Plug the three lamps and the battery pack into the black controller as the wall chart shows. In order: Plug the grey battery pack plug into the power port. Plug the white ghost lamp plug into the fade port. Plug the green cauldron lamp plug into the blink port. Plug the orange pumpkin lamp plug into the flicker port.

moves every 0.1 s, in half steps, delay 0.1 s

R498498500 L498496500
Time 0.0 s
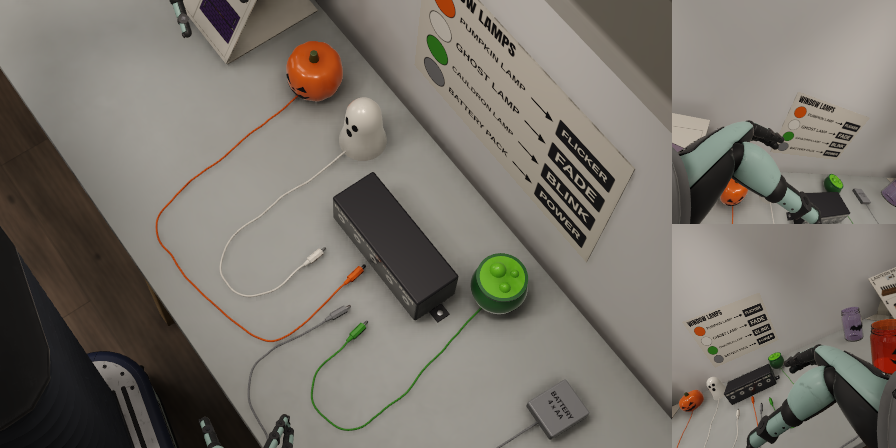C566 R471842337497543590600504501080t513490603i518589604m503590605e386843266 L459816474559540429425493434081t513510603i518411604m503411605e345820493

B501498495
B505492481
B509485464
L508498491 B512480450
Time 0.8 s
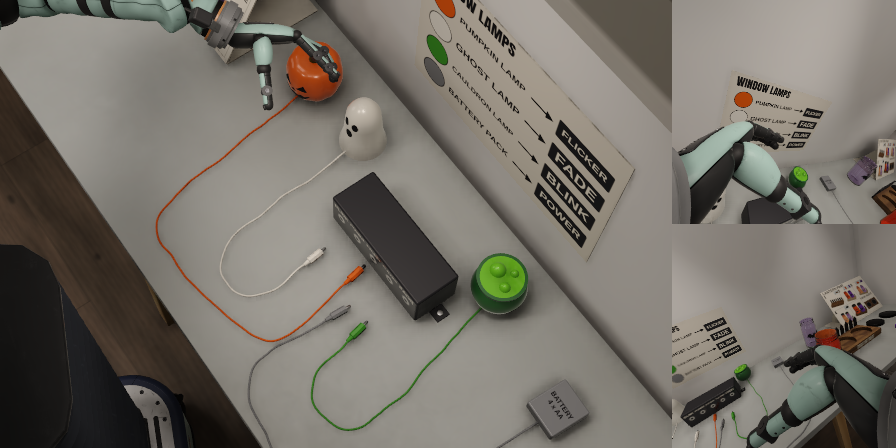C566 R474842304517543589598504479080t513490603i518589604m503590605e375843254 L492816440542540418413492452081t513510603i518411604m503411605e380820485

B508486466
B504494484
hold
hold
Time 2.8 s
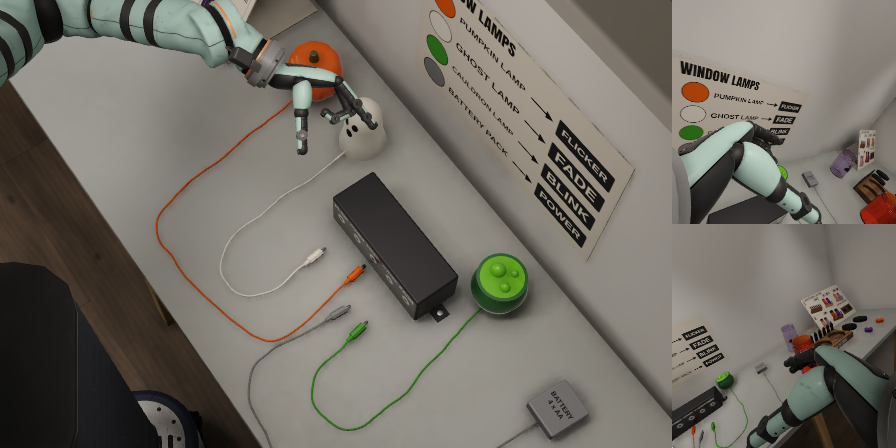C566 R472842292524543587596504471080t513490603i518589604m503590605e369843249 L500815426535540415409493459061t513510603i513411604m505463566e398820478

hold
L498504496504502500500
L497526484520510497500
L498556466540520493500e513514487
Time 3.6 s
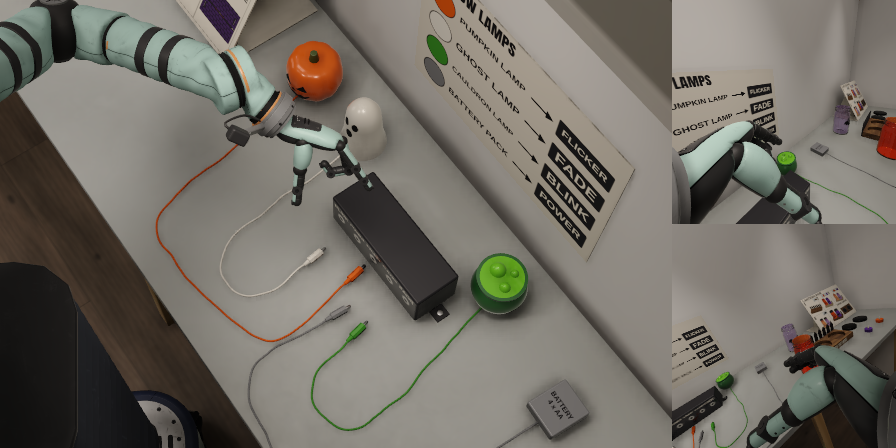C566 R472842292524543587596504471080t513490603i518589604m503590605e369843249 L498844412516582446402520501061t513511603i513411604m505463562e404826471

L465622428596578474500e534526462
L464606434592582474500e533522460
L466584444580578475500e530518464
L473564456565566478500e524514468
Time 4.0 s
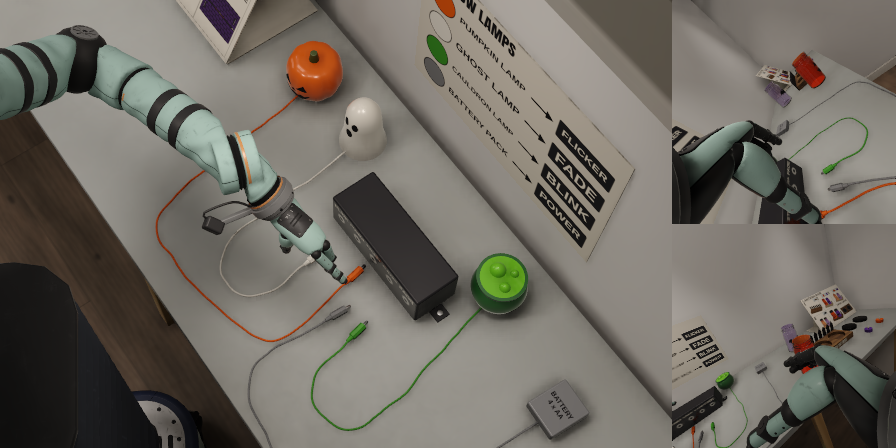C566 R472842292524543587596504471080t513490603i518589604m503590605e369843249 L490870399520598502428514568061t513511603i513411604m505463562e411832463

L480542467547550483500e519510477
L487522481527532490500e511504485
L493506492512514497500
L498498500502502500500
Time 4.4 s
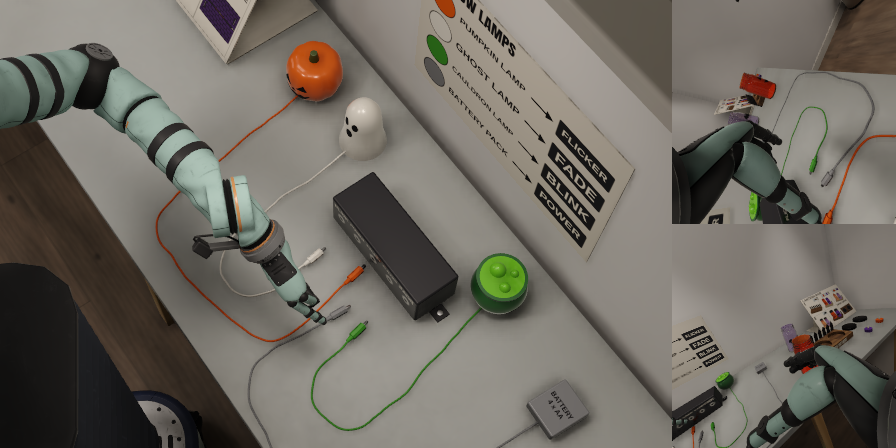C566 R472842291524543587596504471080t513490603i518589604m503590605e369843249 L488876395531593518449500586061t513511603i513411604m505463562e413833459

hold
hold
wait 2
L496494500
L496492502
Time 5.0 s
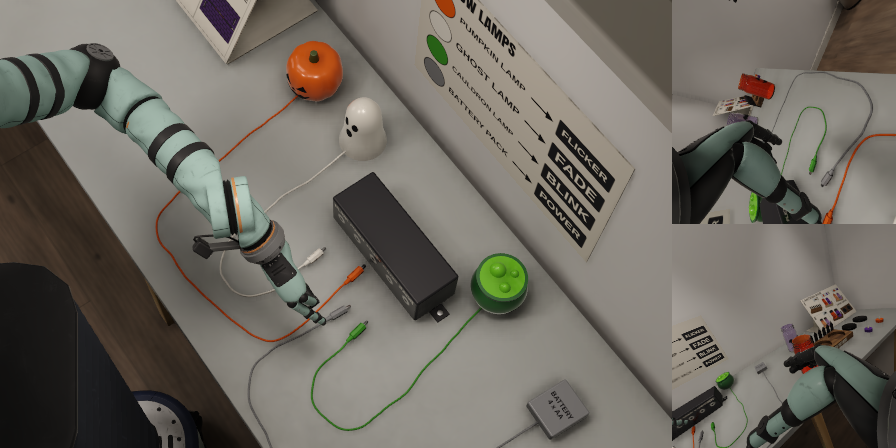C566 R472842292524543587596504471080t513490603i518589604m503590605e369843249 L488876395531593518449500586061t513511603i513411604m505463562e413833459

hold
hold
L498498500
hold
L502504502t500495501i500504501
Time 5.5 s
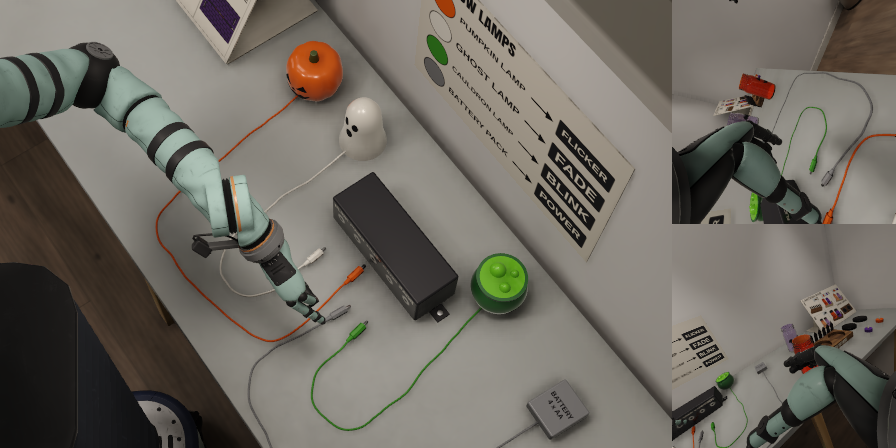C566 R472842292524543587596504471080t513490603i518589604m503590605e369843249 L488876395531593518449500586061t513511603i513411604m505463562e413833460

L510516503t500491500i500509499
L516526505t500489496i500512494
L518530505t500487489i500514487
L518530505t500488487i500511488
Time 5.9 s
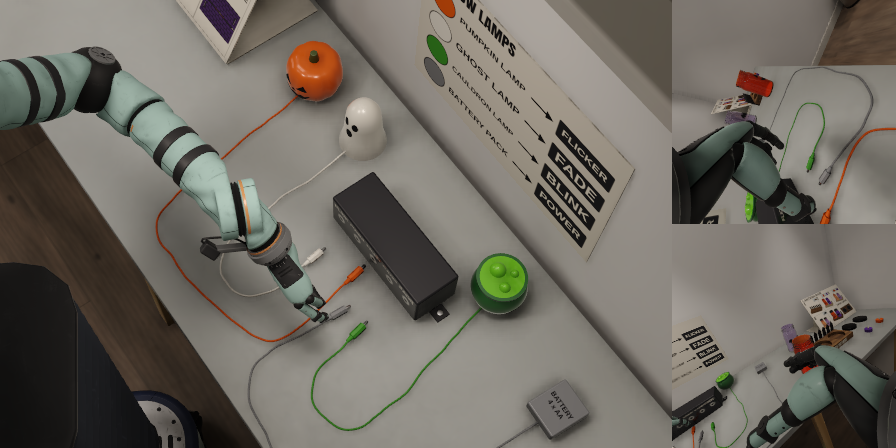C566 R472842292524543587596504471080t513490603i518589604m503590605e369843249 L491881395531593518449500586044t513500602i513424601m505463562e414834458

L518530505t500489490i500510493
L518530505t501489495i501510498
L518530505t501490499i501511500
L518530505t501490500i501505500
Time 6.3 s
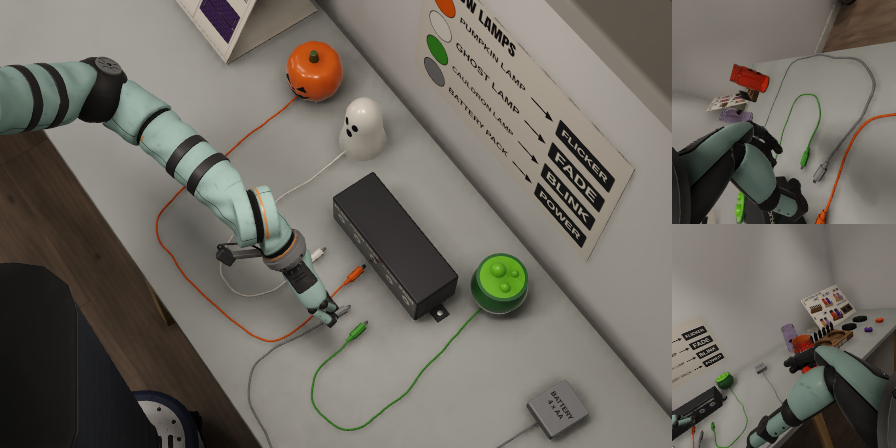C566 R472842292524543587596504471080t513490603i518589604m503590605e369843249 L496888396531593518449500586022t514485591i514438592m505463562e416835455

L518530505t500496500i500501500
L514524505t500500499i501504498m500500499
Lt499505500i500502500m501500500
Lt500499500i500502500
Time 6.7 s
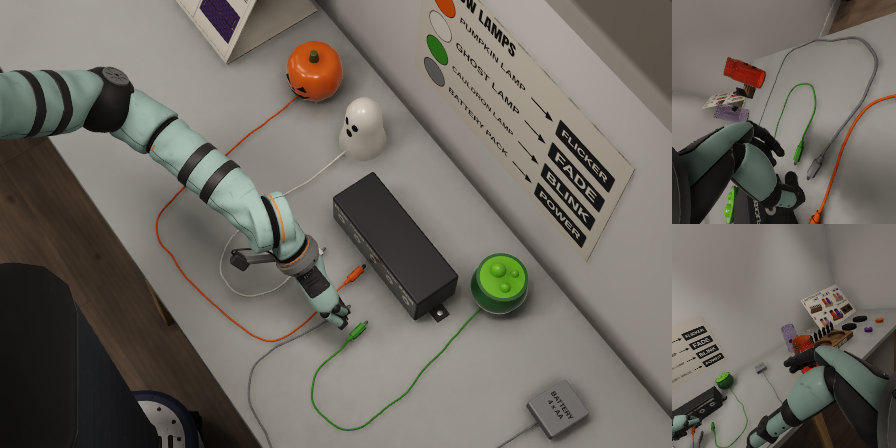C566 R472842292524543587596504471080t513490603i518589604m503590605e369843249 L500895397531593518449500586015t514481590i515444591m505463562e418836451

Lt500497499i500503499
Lt501488496i502511495m500500498
L498514500t501498500i500500501m499500500
L500548500
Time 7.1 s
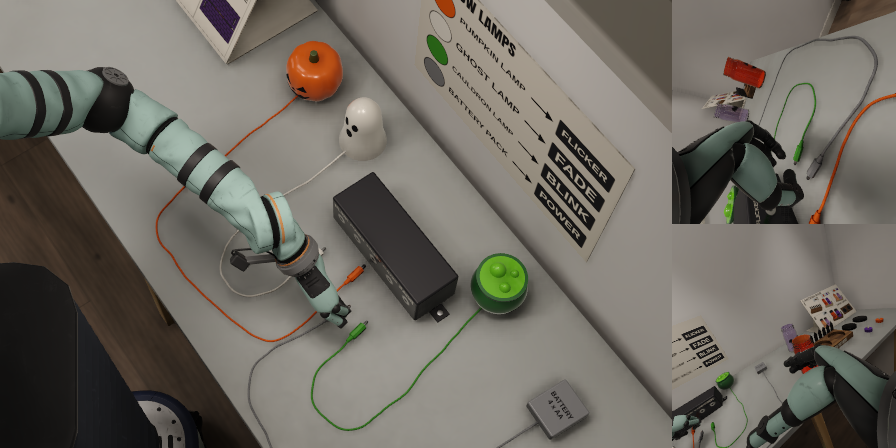C566 R472842292524543587596504471080t513490603i518589604m503590605e369843249 L499895397531593518449500586006t514475589i515450589m506463561e418836451

L500560500
L500544500m500500501
L498526500i500499500
L498518500
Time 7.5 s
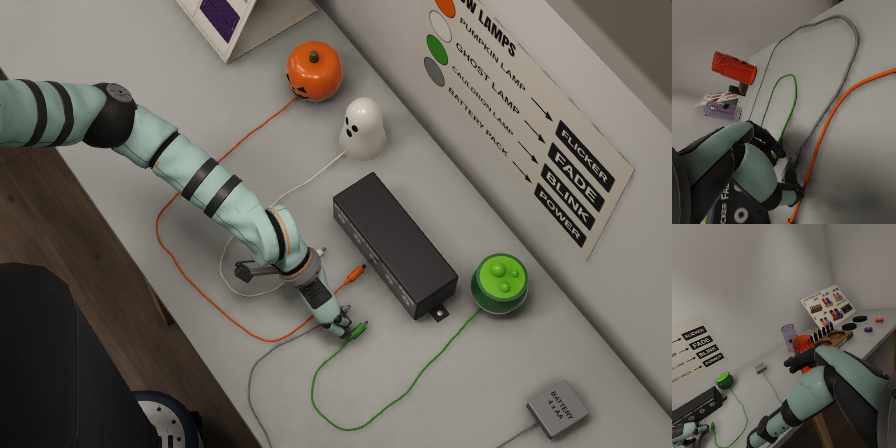C566 R472842291524543587596504471080t513490603i518589604m503590605e369843249 L500906397531593518449500586011t515477591i515444592m505463562e419838447

L498514500
hold
hold
hold
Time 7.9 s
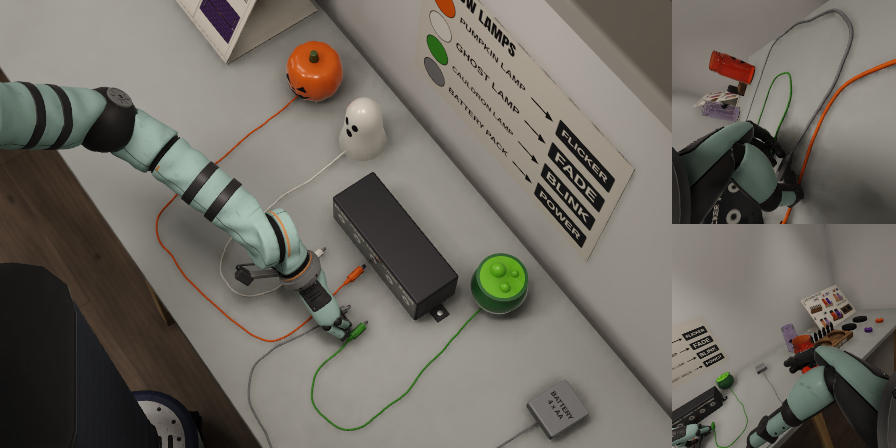C566 R472842291524543587596504471080t513490603i518589604m503590605e369843249 L500908397531593518449500586011t514477590i515445591m505463562e419839445

L496502502t500495501i500504501
L496500502
L498500502
L498500502t501498500i501505500
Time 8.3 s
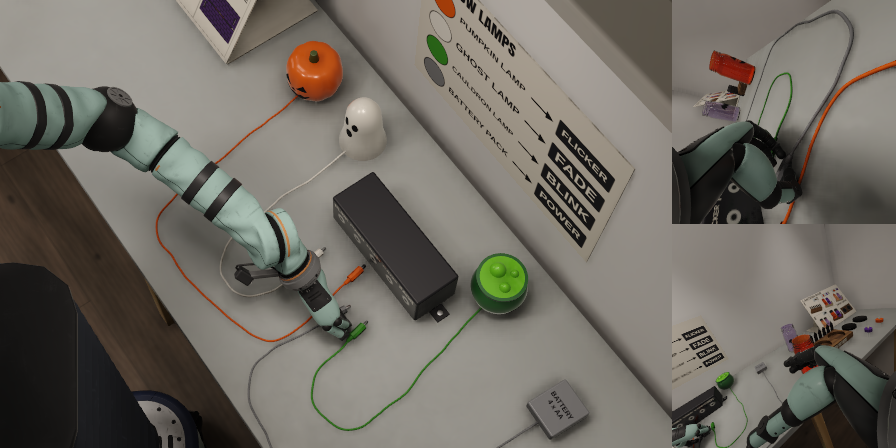C566 R472842291524543587596504471080t513490603i518589604m503590605e369843249 L500908397531593518449500586005t514473591i515447591m505463562e419839446

Li501505500
Lt501499499i501505500
Lt501502499i500501500
Lt500499498i500502498m500500499
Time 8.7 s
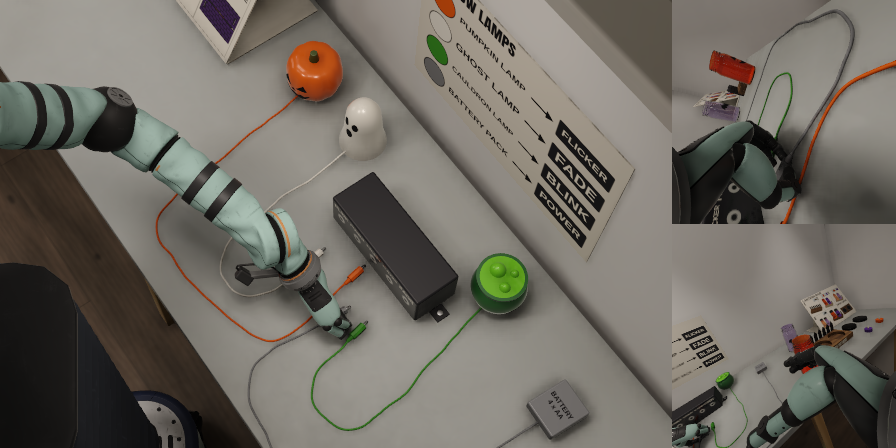C566 R472842291524543587596504471080t513490603i518589604m503590605e369843249 L500908397531593518449500586003t515473591i516451591m505463562e419839445

Lt500495497i500505497m500500497
L496498502t501493497i501505497
L498486502t501494499i501505499m500500497
L498474506t500497500i500503500m500500497
